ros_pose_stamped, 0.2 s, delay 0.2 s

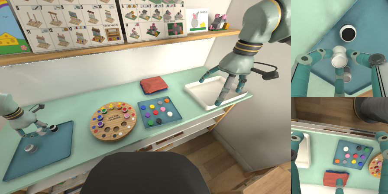R 423 -304 1114, 0 0 -100, 0 100 0, 142, tips 0 -82 147, 71 41 147, -71 41 147. L 396 600 842, 0 0 -100, 14 -99 0, 28, tips 0 23 146, 20 -11 146, -18 -10 146. Base. Camera 107 1 1380, 72 -1 -69, -1 -100 0
right_pose: {position: {x: 0.4230, y: -0.3043, z: 1.1143}, orientation: {x: 0.000, y: -1.000, z: 0.000, w: 0.001}}
right_gripper: {position: 0.1421}
right_thumb: {thumb_x: 0.0000, thumb_y: -0.0818, thumb_z: 0.1467}
right_index: {index_x: 0.0707, index_y: 0.0408, index_z: 0.1467}
right_middle: {middle_x: -0.0707, middle_y: 0.0408, middle_z: 0.1467}
left_pose: {position: {x: 0.3957, y: 0.6004, z: 0.8423}, orientation: {x: 0.998, y: 0.070, z: -0.001, w: 0.001}}
left_gripper: {position: 0.0282}
left_thumb: {thumb_x: 0.0000, thumb_y: 0.0227, thumb_z: 0.1460}
left_index: {index_x: 0.0198, index_y: -0.0113, index_z: 0.1463}
left_middle: {middle_x: -0.0180, middle_y: -0.0104, middle_z: 0.1464}
base: {forward: 0.0000, left: 0.0000, turn_left: 0.000}

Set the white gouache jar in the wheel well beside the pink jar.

right_pose: {position: {x: 0.4228, y: -0.3047, z: 1.1142}, orientation: {x: 0.000, y: -1.000, z: 0.000, w: 0.001}}
left_pose: {position: {x: 0.4092, y: 0.5003, z: 0.8725}, orientation: {x: 0.998, y: 0.070, z: -0.002, w: 0.001}}
left_gripper: {position: 0.0135}
left_thumb: {thumb_x: 0.0000, thumb_y: 0.0102, thumb_z: 0.1410}
left_index: {index_x: 0.0033, index_y: -0.0027, index_z: 0.1383}
left_middle: {middle_x: -0.0015, middle_y: -0.0004, middle_z: 0.1374}
base: {forward: 0.0001, left: 0.0000, turn_left: 0.000}
